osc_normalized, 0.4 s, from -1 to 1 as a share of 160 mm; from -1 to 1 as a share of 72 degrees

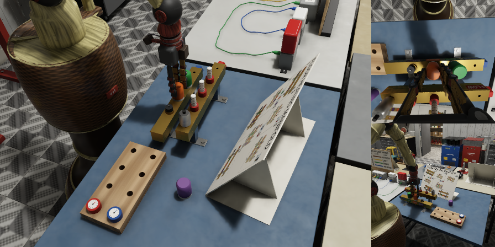R 463 62 121, 0 0 -100, -18 98 0, 39. Base. Camera 1002 -612 859, -42 54 -73, 84 54 -8

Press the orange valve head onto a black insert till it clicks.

[-0.009, -0.001, -0.068, 0.000, 0.000, 0.000, 0.99, 0.000, 0.000, 0.000]
